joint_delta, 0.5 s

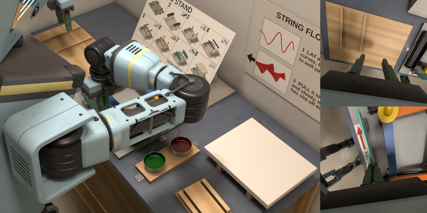R joints 111 16 -91 117 88 -89 19, 342 -5 86, -8 1 -100, 99 -14 -8, 4. L joints 112 66 -77 107 90 -98 33, 478 368 164, 1 0 -100, -13 -99 0, 50. Torso joints 401. Base. Camera -193 -803 995, 51 51 -69, 71 -71 -1

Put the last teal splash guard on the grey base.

R497500493501484504499496 L500499500499500500500500 B500500500
